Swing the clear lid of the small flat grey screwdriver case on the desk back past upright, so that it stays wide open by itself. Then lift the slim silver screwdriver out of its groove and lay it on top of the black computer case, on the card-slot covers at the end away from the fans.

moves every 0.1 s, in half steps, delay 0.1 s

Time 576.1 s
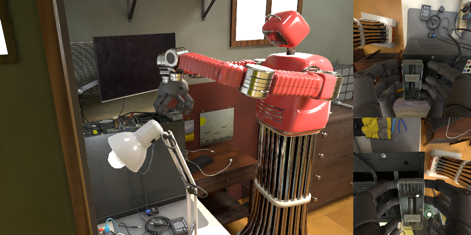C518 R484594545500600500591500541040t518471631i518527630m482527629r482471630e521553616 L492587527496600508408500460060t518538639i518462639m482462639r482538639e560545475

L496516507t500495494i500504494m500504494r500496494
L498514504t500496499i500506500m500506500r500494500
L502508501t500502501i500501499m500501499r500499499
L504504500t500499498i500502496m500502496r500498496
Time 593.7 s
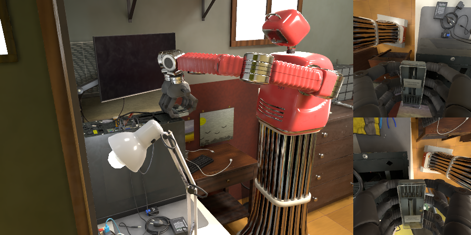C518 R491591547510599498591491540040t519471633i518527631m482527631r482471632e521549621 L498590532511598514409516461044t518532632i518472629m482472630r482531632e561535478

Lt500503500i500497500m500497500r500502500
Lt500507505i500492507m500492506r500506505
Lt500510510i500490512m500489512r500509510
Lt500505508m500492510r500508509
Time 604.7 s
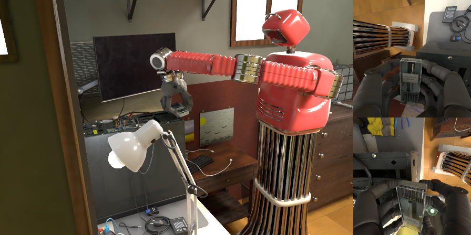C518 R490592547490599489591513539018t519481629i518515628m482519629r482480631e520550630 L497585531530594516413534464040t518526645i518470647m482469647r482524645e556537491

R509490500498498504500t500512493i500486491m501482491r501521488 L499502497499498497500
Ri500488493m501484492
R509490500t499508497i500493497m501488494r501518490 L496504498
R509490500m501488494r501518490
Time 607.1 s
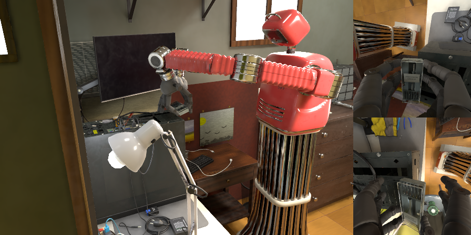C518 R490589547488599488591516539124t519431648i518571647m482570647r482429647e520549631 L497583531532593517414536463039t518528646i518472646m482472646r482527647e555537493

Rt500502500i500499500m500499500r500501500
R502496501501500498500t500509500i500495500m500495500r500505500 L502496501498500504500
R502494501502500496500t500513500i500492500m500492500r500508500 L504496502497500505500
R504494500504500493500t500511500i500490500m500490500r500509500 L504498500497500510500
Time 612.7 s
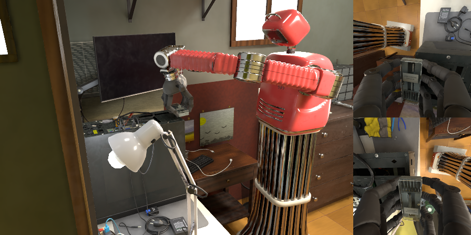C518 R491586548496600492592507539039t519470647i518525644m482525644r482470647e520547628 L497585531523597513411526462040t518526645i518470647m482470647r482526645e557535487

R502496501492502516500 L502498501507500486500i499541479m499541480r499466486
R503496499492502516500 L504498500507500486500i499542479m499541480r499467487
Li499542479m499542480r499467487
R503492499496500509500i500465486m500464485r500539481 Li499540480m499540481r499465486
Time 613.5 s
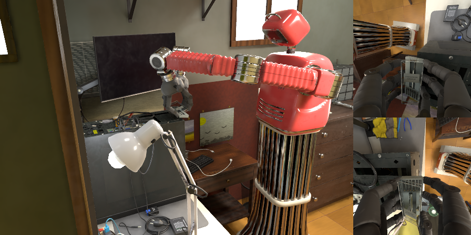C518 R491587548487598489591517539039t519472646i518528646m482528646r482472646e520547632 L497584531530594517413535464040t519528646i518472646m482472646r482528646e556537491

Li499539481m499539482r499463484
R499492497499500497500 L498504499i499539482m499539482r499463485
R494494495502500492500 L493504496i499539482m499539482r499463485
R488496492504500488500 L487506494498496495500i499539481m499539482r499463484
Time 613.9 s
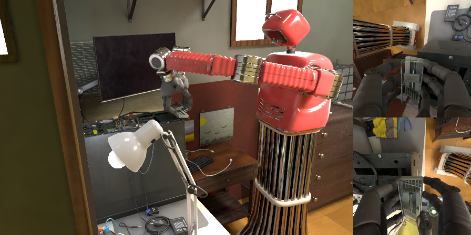C518 R491587548488599489591516539039t519472646i518528646m482528646r482472646e520547631 L497584531530594517413535464040t519528646i518472646m482472646r482528646e555538491

R485498490507500486500 L487506491i499539482m499539482r499463485
R485502490508500484500 L486506493499496497500i499539481m499539482r499463484
R487502491507500486500 L487506491i499539481m499539482r499463484
R490504493505500489500 L490504493499498497500i499539481m499539482r499463484
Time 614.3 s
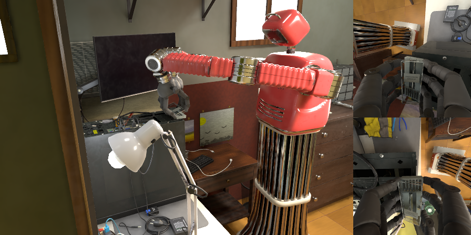C518 R487588546499600494592503540039t519472646i518528646m482528646r482473646e521547622 L494586529532593518415537463040t519528646i518473646m482472646r482528646e554539496

R496504496504500493500t500521493i500471490m500470489r500530488 L493500496i499538481m499539482r499463484
R498502499502500496500t500507498i500490498m500489498r500511497 L498500499i499538482m499538482r499463484
R502500501t500499500i500500501m500500501r500500501 L500498500500498500500
R504500500500500500500i500501500m500501500
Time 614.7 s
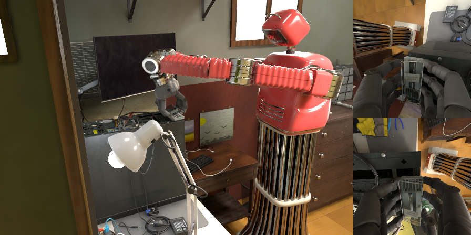C518 R485590545505600497591496541040t519472646i518528646m482528646r482472646e522547617 L492587528534592518415538463040t519528646i518473646m482472646r482528646e553541501

Rr500499500
Rt500500499i500500499m500501499
Rt500498499i500502499m500502499r500499499
R502496501t500498500m500502500
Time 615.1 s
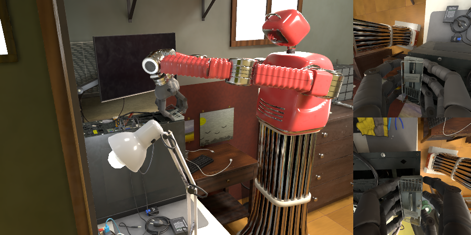C518 R486590545505600497591496541044t519470646i518530646m482530647r482469647e521547617 L492587528534592518416538462040t519528646i518473646m482472646r482528646e552541502

R502492501
R500488500i500500501
R498486499t500501500
R496486498i500499500
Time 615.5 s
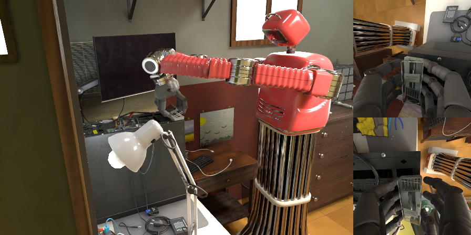C518 R485589545505600497591496541048t519467646i518532646m482532646r482468646e522547617 L492587528533592518416538462040t519528646i518473646m482473645r482528646e552541502

R495490497
R496492498
hold
hold
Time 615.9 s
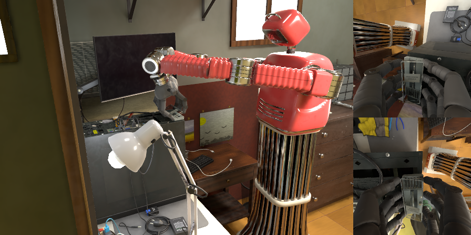C518 R484587544506600497591496541047t519468646i518531646m482532646r482468646e522546615 L492587528533592518416538462040t519528646i518473646m482473645r482528646e552541502

R502498501i500501500r500499500
hold
Rm500501500
hold
L504498502
hold
Rt500499501i500501501
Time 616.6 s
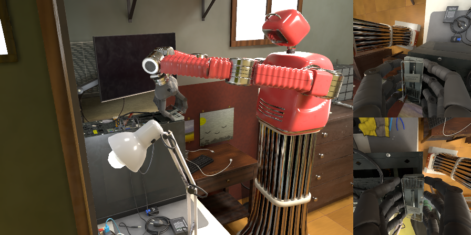C518 R484587544505600497591496541047t519468646i518532646m482533646r482468646e522546615 L492587528533592518416538462040t519528646i518473646m482473645r482528646e552541502

hold
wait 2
R498498499 L503498499499500502500t499486496i500521494m500520494r500479494
R496498498 Lt500501500i500501500m500501500r500499500
Li500499500m500499500r500501500
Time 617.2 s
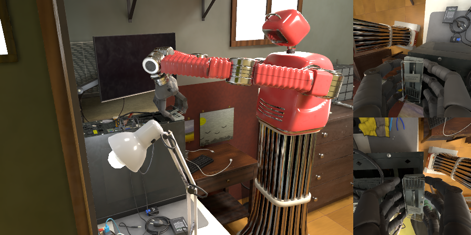C518 R484588544505600497591496541050t519467647i518533647m482533646r482468646e522546615 L492587528533593517415537462040t519528646i518472646m482473646r482529647e553541501

hold
L502496501t501500500
L502494501t500501500i500500499m500500499r500500499
Ri500498499 L503494499t500505500i500496500m500496500r500504500
L504492496t499509500i500491501m500490501r500509500
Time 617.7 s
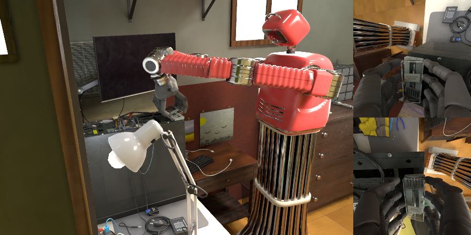C518 R483588544505600497591496541050t519467647i518533647m482533646r482468646e522546614 L492587528533593518416537462045t520531647i518470646m482470646r482531647e553541501

L512488481499500506500t499511500i500488501m500488501r500512500
L518486469497500514500m500490501
Ri500501500 L524482456497500521500i500494500r500505500
L527478453496500527500
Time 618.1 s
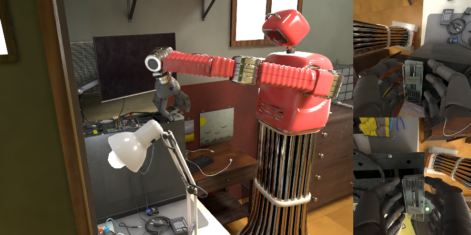C518 R483588544505600497591496541048t519467647i518532646m482533646r482468646e522546614 L494585524528595517414532461066t519541647i518460647m482460647r482541647e555538491

R502494501 L531472460496500531500e556460400
R500490500 L536470468496500531500
R496486498i500500501r500500501 L530472479495500529500
R495484497 L519480489496500522500
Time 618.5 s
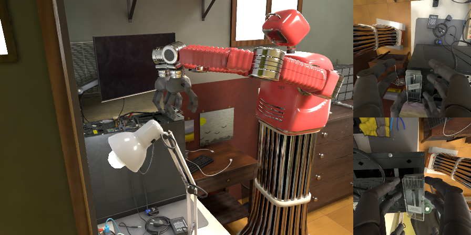C518 R483587544505600497591496541049t519467647i518532646m482533646r482468646e522545614 L499580515506599513409511460069t519542647i518457647m482457647r482543647e568530468

L506488496498500513500
R498494499
hold
hold
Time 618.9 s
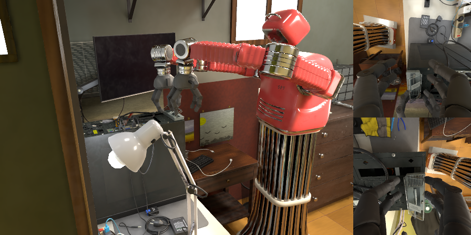C518 R482585544506600497591496541049t519467647i518532647m482533646r482468647e523544612 L501578513495599511408500460070t519542647i518457647m482457647r482543647e573528463

hold
hold
Lt500504501i500496501m500496501r500504501
Lt500512503i500486502m500486502r500513502
Lt500523502i500476501m500476501r500524501
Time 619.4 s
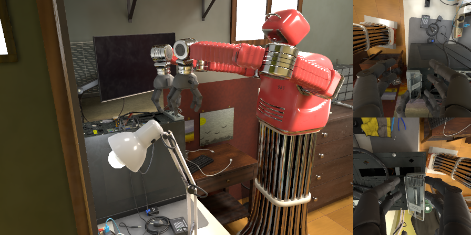C518 R482585543505600497591496541049t519467647i518532647m482533646r482468647e523544612 L501578513495599511408500460071t519543647i518457647m482457647r482544647e572528463

Lt500525499i500475499m500474499r500525499
Lt500516499i500481498m500481498r500519498
Lt500510498
Lt500506499i500496499m500497499
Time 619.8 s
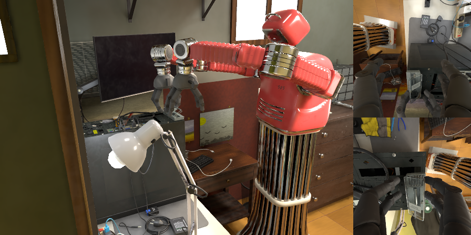C518 R482585543505600497591496541049t519467647i518532647m482533646r482468647e523544612 L501578513495599511408500460126t519571648i518428647m482427647r482572647e572528463

hold
Lt500500499
hold
hold
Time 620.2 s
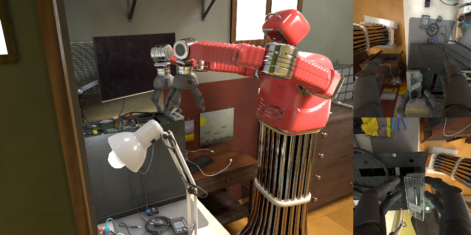C518 R482585543505600497591496541049t519467647i518532647m482533646r482468647e523544612 L501578513495599511408500460126t519574647i518426647m482426647r482574647e572528463

R498492499499502502500 Lt500498500i500502500m500502500r500498500
R493486496497502505500 Lt500495500i500506500m500505500r500494500
R490484493496500507500 Lt500492500i500509500m500508500r500491500
R488484492496500507500 Lt500490500i500510500m500510500r500490500
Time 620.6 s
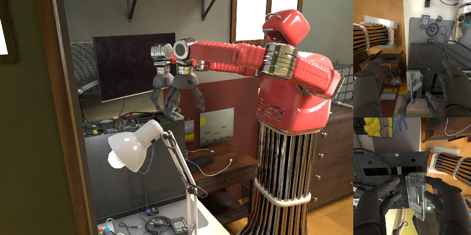C518 R481584543503600496592499540049t519467647i518532647m482533646r482468647e523543612 L501578513495599511408500460124t519570647i518430647m482430647r482570647e572528463

R487486491496500507500 Lt500490500i500510499m500511499r500490499
R487486491497500510500 Lt500492500i500510499m500511499r500490499
R487488491497500510500 Lt500494500i500511500m500510500r500489500
R485490490496500509500 Lt500495500i500511500m500510500r500489500
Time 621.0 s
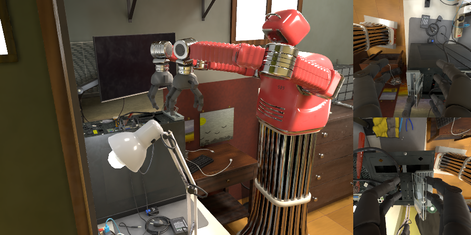C518 R477581541497600494592505540049t519467647i518532647m482533646r482468647e524542611 L501578513495599511408500460099t519558647i518443646m482444646r482557646e572528463

R483492489496500509500 Lt500494500i500512500m500511500r500489500
R483494489496500509500 Lt500493500i500512495m500512496r500488495
R485496490496500509500 Lt500492500i500512491m500512491r500488491
R487498491496500509500 Lt500492499i500511487m500511487r500489487
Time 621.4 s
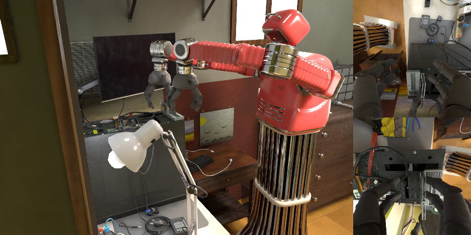C518 R473580538491599490591512540049t519467647i518532647m482533646r482468647e524541609 L501578513495599511408500460077t519551647i518458644m482457645r482542644e572528463

R486502493496500507500 Lt500491496i500510488m500510488r500490488
R484504492 Lt500491492i500510492m500510492r500490492
R486506493499500502500 Lt500491489i500510496m500510496r500490496
R490506497 Lt500491488i500510499m500510499r500490499
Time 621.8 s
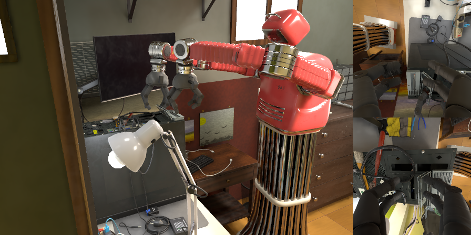C518 R469581536487598489590517539049t519467647i518532647m482533646r482468647e524541608 L501578513495599511408500460052t519539641i518471631m482471631r482529631e572528463

R497494514494498495500 Lt500490492i500505500m500505500r500495500
R505478531487498489500 Lt500491495i500505500m500505500r500495500
R515474552479498483500 Lt500493498m500504500r500496500
R521478566476498477500 Lt500494499i500503500r500497500
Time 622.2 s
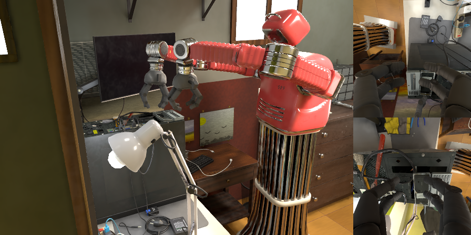C518 R469580540492598482591515539049t519467647i518532647m482533646r482468647e523542611 L501578513495599511408500460033t519527631i518479630m482478631r482521631e572528463

R524486574475498474500 Lt500494500
R525492571474496476500 L501498503t500498500m500502499r500499499
R525496566476496477500 L495500515496500500500t500496498i500506497m500507497r500493497
R524496556481498480500 L487504531494500499500t500498500i500500501m500500499r500500501
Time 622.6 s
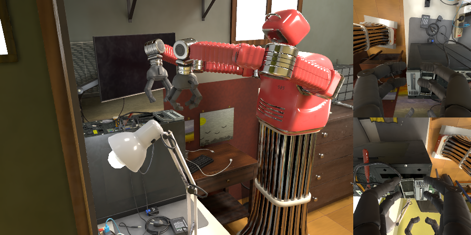C518 R474577555509593464592506539049t519467647i518532647m482533646r482468647e520548632 L500578514495599511408500460025t519522630i518481630m482482630r482519630e572528463

R518498545486498484500 L479506543493500496500t500498500i500502500m500502500r500498500
R513498533488498488500 L476508548493500496500i500497502m500497502r500503502
R507498517 L474510552492500498500
L474512552492500498500t500499501
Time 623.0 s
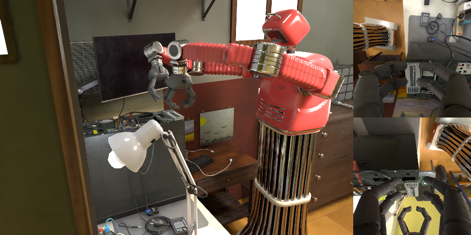C518 R477577563520587454592500540049t519467647i518532647m482533646r482468647e521554644 L495580523498600506408500460021t519520630i518482631m482483630r482517630e566528473

L476514548492500498500i500499500r500501500
L481516544495500497500m500499500
L487518531496500498500
L493516519
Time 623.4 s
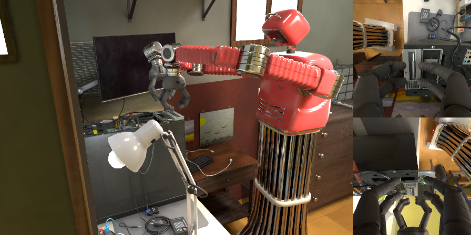C518 R477577563520587454592500540049t519467647i518532647m482533646r482468647e521554645 L490584533500600501408501460022t519519631i518481631m482482631r482519631e559530486

L498510508
hold
hold
hold
L501506503500498500500
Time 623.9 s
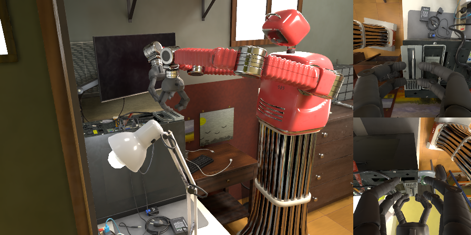C518 R477577563520587454592500540049t519467647i518532647m482533646r482468647e521554644 L489586535500600500408500460022t519519631i518481631m482481631r482519631e558531489

L501514503500496500500
L500518504500494500500
L501516503
L504508502499498502500
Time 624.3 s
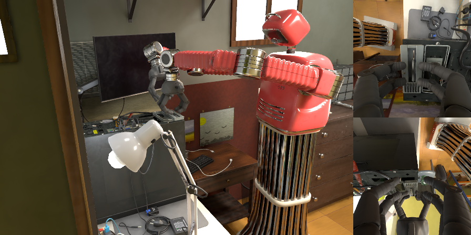C518 R477577563520587454592500540049t519467647i518532647m482533646r482468647e521554644 L489590535500600500410500457022t519519631i518481631m482481631r482519631e557532489

hold
L502496501
hold
hold
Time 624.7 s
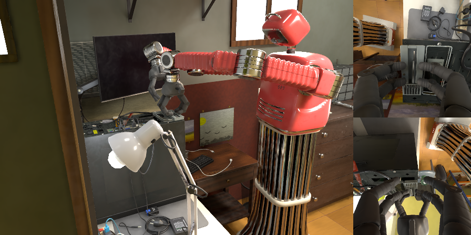C518 R477577563520587454592500540049t519467647i518532647m482533646r482468647e521554644 L489591535500600500410500457022t519519631i518481631m482481631r482519631e557533489

Lt500498500i500502500m500502500r500499500
Lt500495500i500505500m500505500r500495500
Li500505500m500505500
Lt500496500i500505500m500505500r500495500
Lt500497500i500505500m500505500r500495500
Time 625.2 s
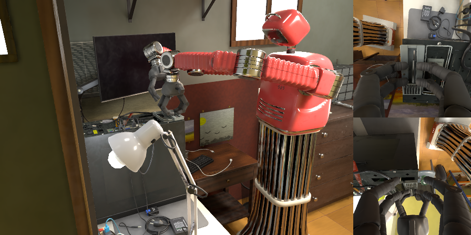C518 R477577563520587454592500540049t519467647i518532647m482533646r482468647e521554644 L489591535500600500410500457013t519514631i518485631m482485631r482515631e557533489

Lt500497500i500505500m500505500r500495500
Lt500497500i500505500m500505500r500495500
L502498501t500496500i500505500m500505500r500495500
Lt500496500i500505500m500505500r500495500
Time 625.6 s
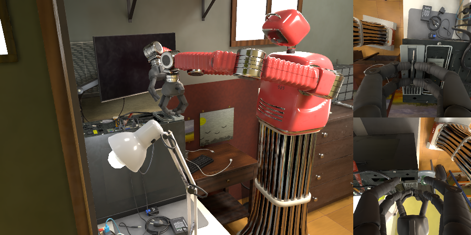C518 R477577563520587454592500540049t519467647i518532647m482533646r482468647e521554644 L489591535500600500410500457004t519511631i518491631m482491631r482510631e557533489

L502500501t500496500i500501500m500500499r500500499
Lt500499498i500504497m500504497r500496497
Lt500497496i500507495m500507495r500493495
Lt500498497m500507496
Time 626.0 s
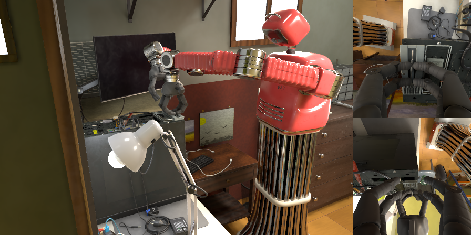C518 R477577563520587454592500540049t519467647i518532647m482533646r482468647e521554644 L489591535500600500410499457003t519509631i518491631m482491631r482510631e557533489

Li500506496r500494497
Lm500506497
hold
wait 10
Rt500498500i500502500m500502500r500498500 L503492499
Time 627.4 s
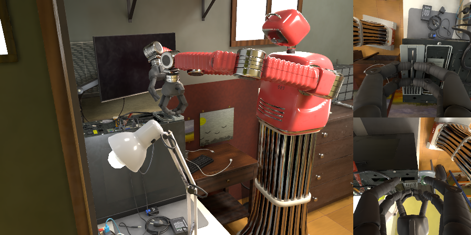C518 R477577563520587454592500540049t519467647i518532647m482533646r482468647e521554644 L489591536499600500410500457003t519510630i518491631m482491631r482510631e557533489

Rt500496500i500505500m500504500r500495500 L503484499
L502478501
R505496498 L502476501
R509496487498500499500 L504474496
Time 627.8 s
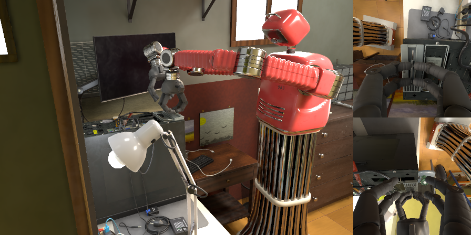C518 R477577563520587454592500540056t519464647i518536647m482536646r482464647e521554644 L489588535500600500410500457003t519510631i518491631m482491631r482510631e557532489

R513498469498498499500 L505472489
R519498452498498499500 L506470478
R526498439498496499500 L509470469
R526500437496496500500 L509472464
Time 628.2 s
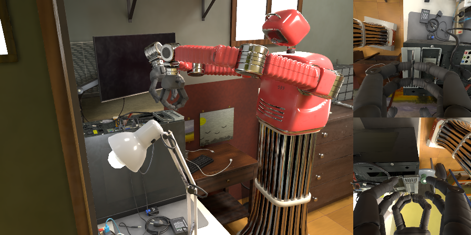C518 R480577555521586453591500541057t519463647i518537647m482536646r482463647e520554641 L490583532500600500410500457003t519510631i518491631m482491631r482510631e559529488

R526504439 L509476464
R523508449498498499500 L507486468
R519512458498498499500 L505490471
R513516473 L504494482
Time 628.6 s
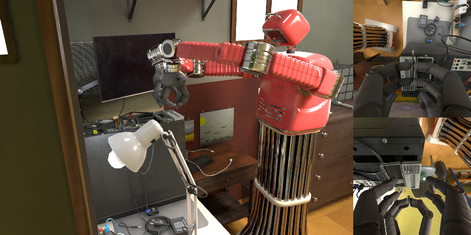C518 R485579543523585452590500543057t519463647i518537647m482536646r482463647e520555633 L491579524499600500410500457003t519510630i518491631m482491631r482510631e561528483

R510518485 L504496493
R504510496
R503502499
hold
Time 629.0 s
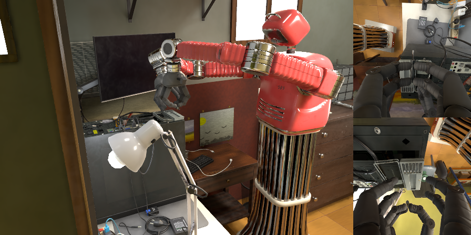C518 R487583540523585452590500543057t519463647i518537647m482536646r482463647e520557631 L491579523500600500410500457003t519510630i518491631m482491631r482510631e562528481

hold
R501504503i500499500r500501500
R502512501t500501500i500498500m500499500r500502500
R502514501t500504499i500495499m500495499r500505499
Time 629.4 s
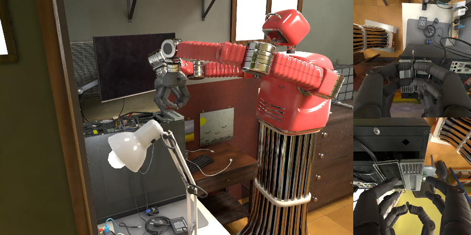C518 R487584540523585452590500543057t519463647i518537647m482536646r482463647e520557631 L491579523500600500410500457003t519510631i518491631m482491631r482510631e562527481

R502510501t500502500i500499500m500499500r500501500
R502506501t500503500i500497500m500497500r500503500
R504506502t500501500i500500501m500500501r500501500
Ri500499500r500501500
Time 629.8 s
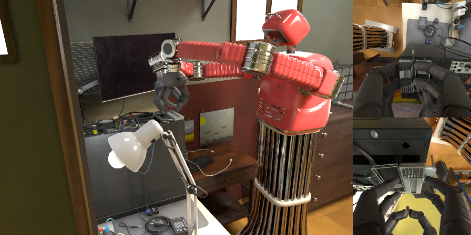C518 R486586540522585452590501543052t518466647i518534647m482534646r482466647e520559632 L491579523500600500410500457003t519510631i518491631m482491631r482510631e562527481

hold
R503504499
Rt500503500i500496500m500496500r500504500
Rt500506500i500493500m500493500r500507500
Rt500510500i500494500m500490500r500510500
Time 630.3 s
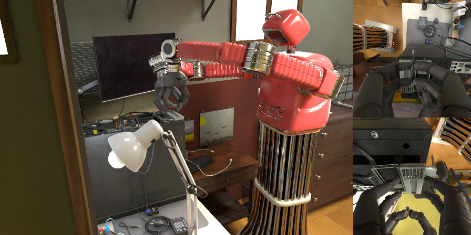C518 R486586540522585452590501543049t518467646i518532647m482532647r482468647e520559632 L491579523500600500410500457003t519510631i518491631m482491631r482510631e562528481

Ri500501500m500494500r500505500
Rt501499500m500495500r500505500
Rt501509498i500483496m500487496r500513496
Rt501519493i500468489m500473489r500526489
